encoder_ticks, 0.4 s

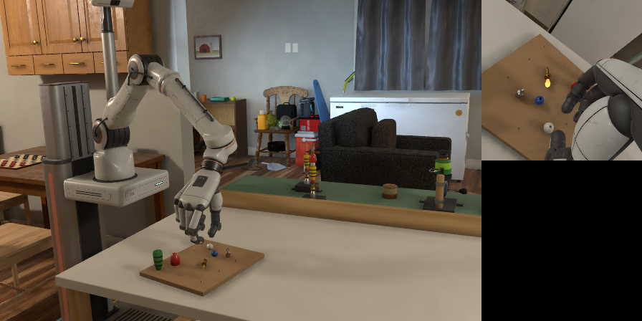R joints 17 42 83 -63 62 85, 675 -320 38, -1 0 -100, -1 -100 0, 18, tips 24 39 155, 24 94 157, 9 62 105, -14 57 94, -30 55 84. Torso joints 522. Base. Camera 1377 -1389 535, -47 86 -21, 88 47 -3
2245,2529,2996,1330,2754,3015,18,24,39,155,24,94,157,9,62,105,-14,57,94,-30,55,84,522,0,0,2048

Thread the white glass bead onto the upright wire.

2244,2528,2997,1329,2755,3016,18,24,39,155,24,94,157,9,62,105,-15,57,94,-30,55,84,522,0,0,2048
